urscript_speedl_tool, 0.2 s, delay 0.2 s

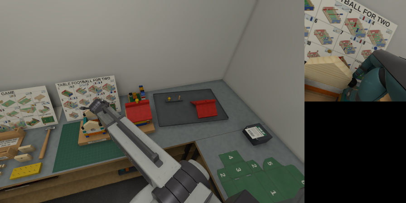R -360 763 634, -21 98 5, -2 -5 100, 10, tips 15 28 122, 15 68 123, 6 37 87, -9 31 78, -18 32 70. Base. Head -36 46. Camera 912, 0 72 69, 100 0 0

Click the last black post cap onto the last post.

speedl(in_tool([0.000, 0.000, 0.000, 0.00, 0.00, 0.00]), a=5)
rq_move(242)
set_thumb([0.000, 0.022, 0.001])
set_index([0.005, -0.031, -0.006])
set_middle([0.000, 0.000, 0.000])
set_ring([0.000, 0.000, 0.000])
set_little([0.000, 0.000, 0.000])
set_base([0.000, 0.000, 0.00])
set_head([0.00, 0.00])
